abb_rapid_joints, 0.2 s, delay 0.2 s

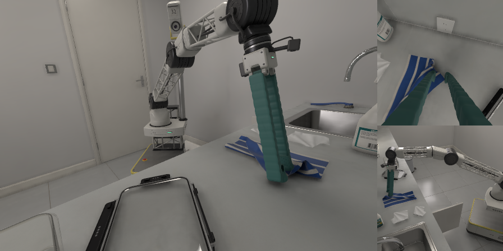R joints -27 60 30 7 77 -26, 1143 609 829, 15 20 -97, 80 -60 0, 42. Torso joints 240. Camera 1571 406 1086, -95 -9 -30, -8 100 -5
MoveAbsJ [-27.2,59.7,30.1,6.6,76.9,-26.4], vmax, fine, tool0;
g_MoveTo 42.1;
Set_torso [240.1];

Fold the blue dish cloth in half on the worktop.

MoveAbsJ [-27.2,59.7,30.4,6.6,76.7,-26.4], vmax, fine, tool0;
g_MoveTo 32.1;
